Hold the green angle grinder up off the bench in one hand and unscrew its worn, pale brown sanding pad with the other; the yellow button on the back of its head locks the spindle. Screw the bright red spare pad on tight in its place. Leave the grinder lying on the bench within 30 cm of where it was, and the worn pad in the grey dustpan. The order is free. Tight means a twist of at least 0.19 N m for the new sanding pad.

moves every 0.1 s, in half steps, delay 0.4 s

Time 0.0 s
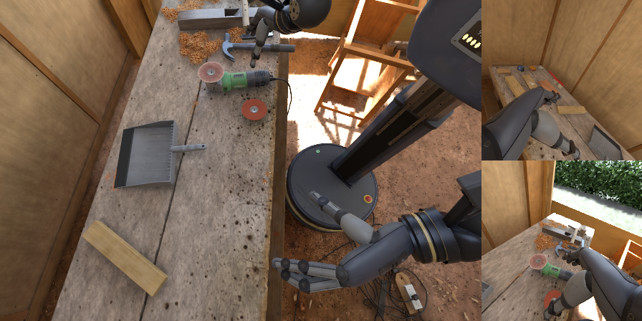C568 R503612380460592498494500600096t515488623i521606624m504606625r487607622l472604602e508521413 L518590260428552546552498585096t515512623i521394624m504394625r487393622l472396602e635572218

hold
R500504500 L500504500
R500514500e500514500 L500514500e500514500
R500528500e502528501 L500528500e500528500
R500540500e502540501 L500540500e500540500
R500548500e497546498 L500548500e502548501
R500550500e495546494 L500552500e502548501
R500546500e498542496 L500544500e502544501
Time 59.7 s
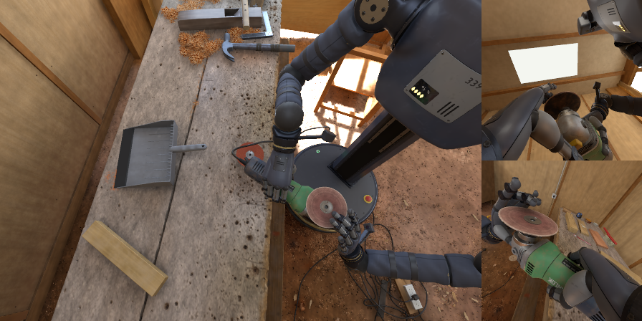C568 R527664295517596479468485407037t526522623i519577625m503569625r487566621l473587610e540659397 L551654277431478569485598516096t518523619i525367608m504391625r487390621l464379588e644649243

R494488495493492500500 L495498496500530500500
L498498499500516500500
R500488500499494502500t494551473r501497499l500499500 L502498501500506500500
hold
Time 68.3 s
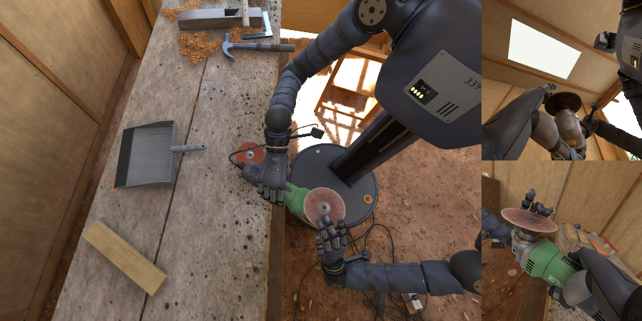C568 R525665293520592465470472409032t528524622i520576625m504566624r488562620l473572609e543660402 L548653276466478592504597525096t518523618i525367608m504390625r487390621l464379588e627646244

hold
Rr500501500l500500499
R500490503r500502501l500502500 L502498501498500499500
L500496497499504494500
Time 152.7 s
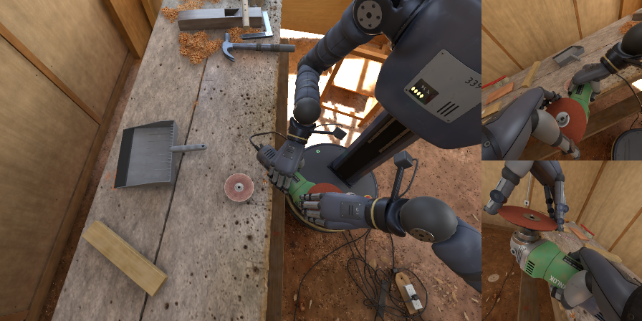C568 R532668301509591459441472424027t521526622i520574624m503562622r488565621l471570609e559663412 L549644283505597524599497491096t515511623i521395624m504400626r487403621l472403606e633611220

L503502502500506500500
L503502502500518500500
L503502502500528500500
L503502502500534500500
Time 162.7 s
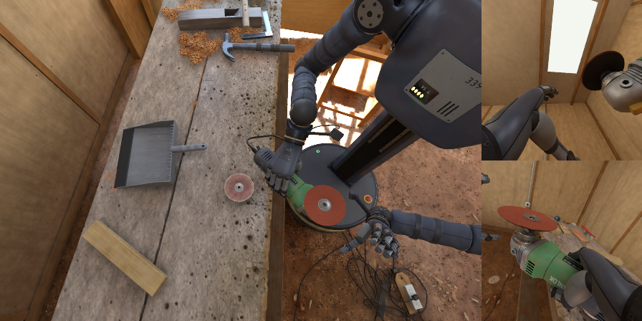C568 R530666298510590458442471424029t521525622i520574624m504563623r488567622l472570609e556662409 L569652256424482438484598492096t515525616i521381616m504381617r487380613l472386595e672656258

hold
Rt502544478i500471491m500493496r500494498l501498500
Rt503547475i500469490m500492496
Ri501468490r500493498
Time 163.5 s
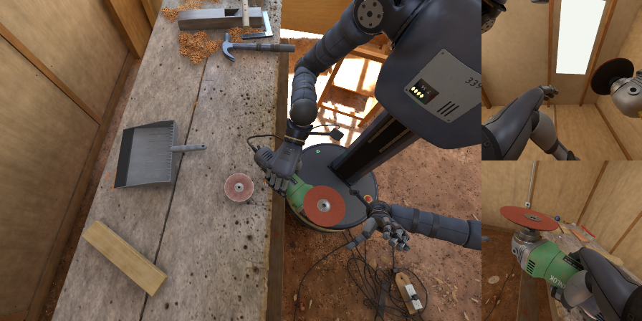C568 R530666298510590458442471424026t522527621i518574624m503562623r488562619l472569609e556662409 L573653258427479435480598491096t515525616i521381616m504381617r487380613l472386595e673657260

Rr500496499l500498500
L497500510
Rr500499500 L486500525498502499500
Rr500504501 L474500543
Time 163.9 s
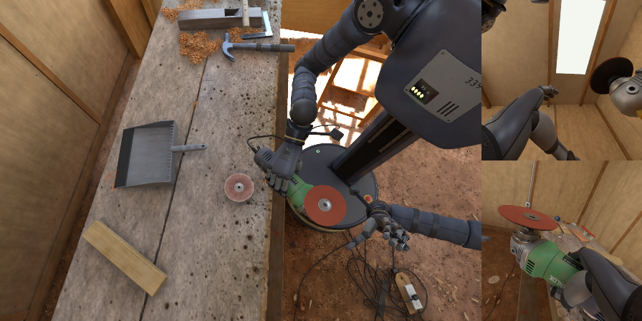C568 R530666298510590458442471424027t523526622i521574624m504562622r488567621l473570609e556662409 L573653258427479435480598491096t515525616i521381616m504381617r487380613l472386595e673657260

L462502559497504498500
L450502565
Rr500497499 L443500562498502499500e444526533
Rr500495498 L443500552e444520530
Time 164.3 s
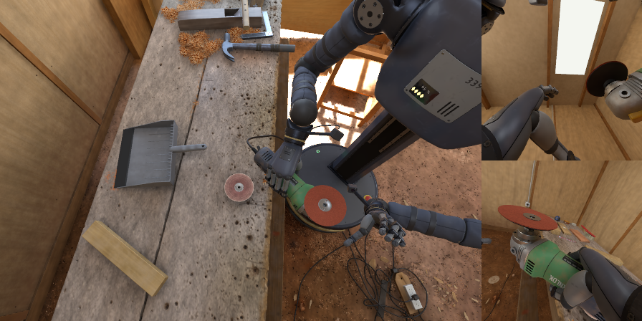C568 R530666298510590458442471424027t523526622i521574624m504562622r488565621l473570609e556662409 L570653263426479436480598491096t515525616i521381616m504381617r487380613l472386595e670659263

L447500543e451516528
Rr500501500 L460498532
L473498522
L486498512
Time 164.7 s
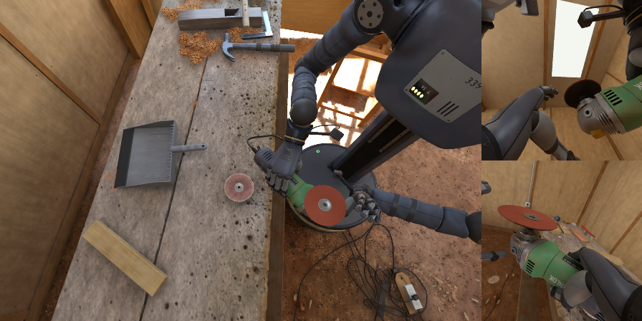C568 R530666298510590458442471424027t523526622i521574624m504562622r488564621l473570609e556663409 L558653276425479437481598490096t515525616i521381616m504381617r487380613l472386595e659665270

Rm501493497r500499500
Rr500497499 L502500501
hold
Rr500501500
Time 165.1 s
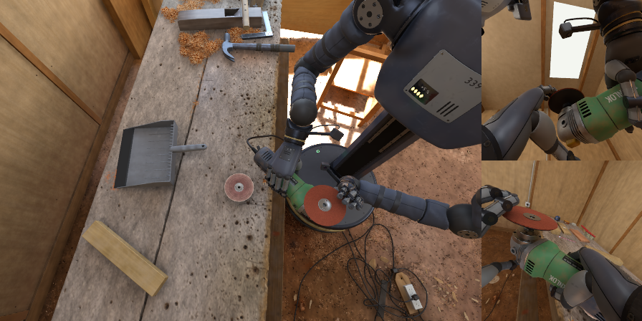C568 R530666299510590458442471424027t523526622i521574624m504562622r488565620l473570609e556663409 L551653281425479437481598490096t515525616i521381616m504381617r487380613l472386595e652666275

Lt503503501i503495498m500507506r500506505l493496497
Lt505495505i503490495m499514505r500517506
Rt500547475m500493496r500499500 Lt501485507i503490494m499515504r500517506l493496497
Rr500497500 Lt498478506i501492494m500517503r500517504l497496496
Lt497476504m500514502r500517503l498496495
Rr500502501 Lt498485502m500513502r500517502l499497497
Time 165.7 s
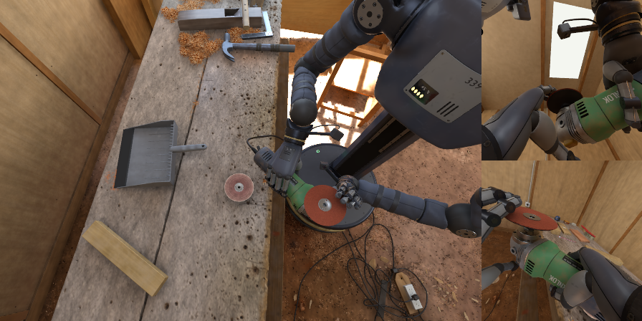C568 R530666298510590458442471424027t523526622i521574624m505562623r488564620l473570609e556663409 L551653281425479437481598490096t517524618i523378615m504384620r487383615l469385594e652667275

Rt500546476r500506501l500497500 Lt496495500m500514501r501517502l499498497
Lt497499500m501515501r501517501
Rr500502500 Lm502516500r502517501
Rr500493498 Lm502517499r503517500l499497497
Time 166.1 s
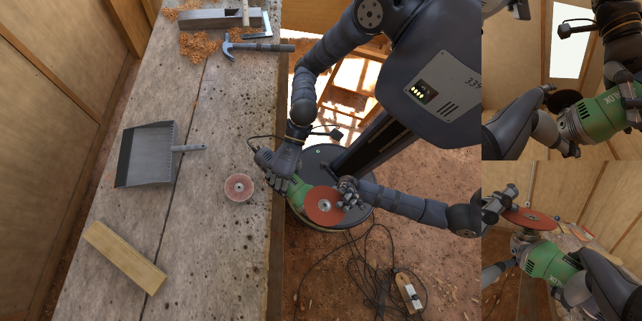C568 R530666299509591459442471424027t522526622i521574624m504562623r488562620l473570609e556663409 L551653281425479437481598490096t517508623i524368608m504400624r486399620l464380590e652666275

Lt496493502m502517498r503517500
Lt494492502m501517498r504517499
Rr500506502 Lt492490502m501516498r503517499l500499499
L500504500500508497500t491489502m501516498r503517499
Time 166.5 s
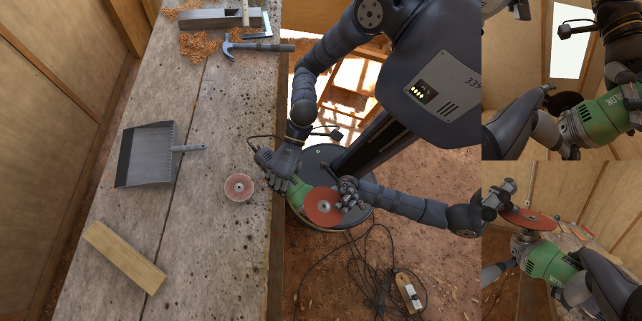C568 R530667299509591460442472423027t522526622i521574624m504562623r488568621l473569609e556663409 L551653281425479437481598490096t516514621i524368608m504407625r486406621l464380590e652666275

R501482498494494498500 L504506495500528497500t490489502r501516499
R499482494494488498500r500498499 L507506488501550498500t490488502m500515499r500515499l500501500
R494482491494484498500m501494497r500494498l499498500 L507504478501570498500t491488502r499515499e523452397
R493480490495482496500 L503504472501582498500m500514499r498514499l500501501e513436384
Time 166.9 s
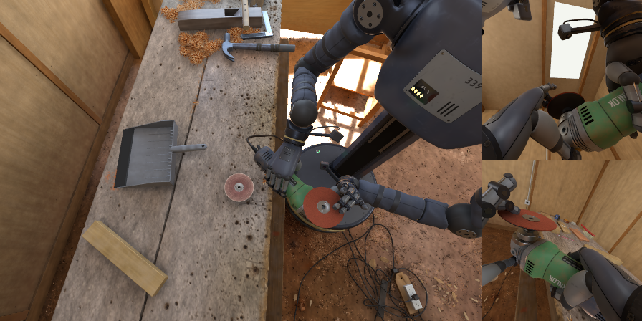C568 R530667299508591460442472423027t522526622i521574624m504562623r488564621l473569609e556663409 L551653281425479438480598490096t515517620i524368608m504412625r489411621l463378587e653666274

R493482490495480496500r500499500l500499500 L499504472501588498500t495489502r498513500e495432391
R493482492494478498500r500505502 L495504474501590498500t497489502r498512500e476434406
R495484494494478498500 L491504476500590497500t499490503m502514498e456440423
R496482492495480496500 L485504476501590498500t501490502m502514497r501512499e435448443
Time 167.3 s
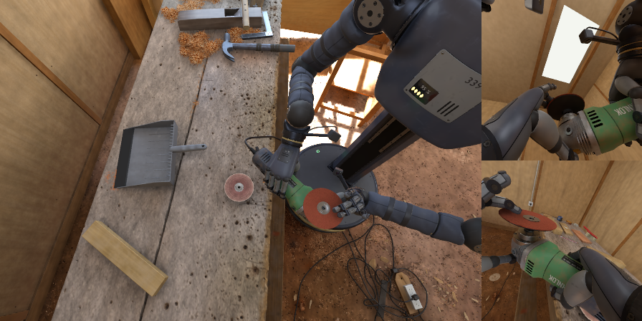C568 R528667297511591460447471420027t522526622i520574624m504562623r488563620l473569609e550661409 L552653279406479472478598499096t510517620i524368608m504413626r488412621l463379588e657657254

R497482490494480495500r500500499 L481504478501590498500t502491502m503513497r502512499e414460464
R496482489494478495500r500498499 L479502481501588498500r503511499e397470484
R496482489494480495500r500496499 L477502487501586498500t500491502r503511498e382480506
R494482491492482497500r500494499 L478502493502578497500t498491502m500514497e381488524
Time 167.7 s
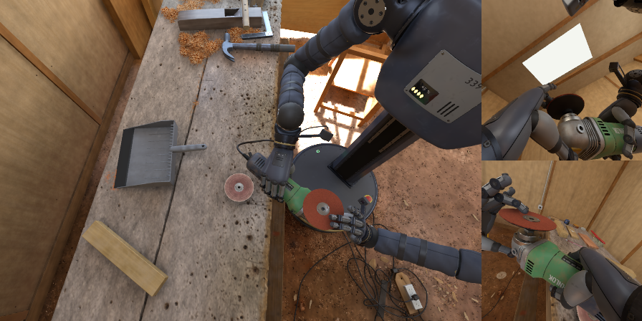C568 R526667295515591462457471414027t522526622i520574624m504562623r488567622l473569609e543658408 L551653276409480535483598513096t511516620i524368608m504413626r486412622l463379588e649644238

R496482492492484497500r500499500 L481502498502564497500t495491502m498515497r499511499
R498480496492488497500r500505501 L486502502501546498500t493491502m497516497r497512499
R501480498 L495502504501524498500t492490502m496516498r495513500
L499502504t491490501m496516498r495514500
